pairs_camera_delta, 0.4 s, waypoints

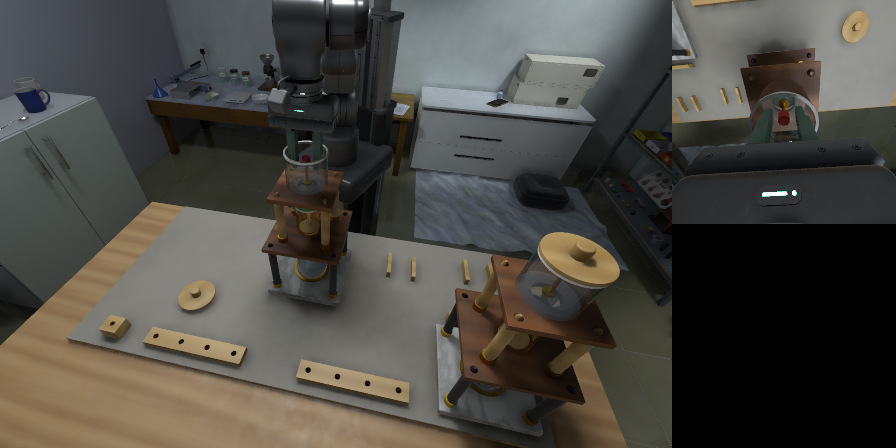R -57 -119 584, -2 74 67, -98 -15 14, 32. Base. Camera 655, 2 -74 -67

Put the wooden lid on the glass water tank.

position x=-11 y=-38 z=-39 rotation rx=+0.0 ry=+0.0 rz=+0.0 | base forward=+0 left=+0 turn_left=+0.0
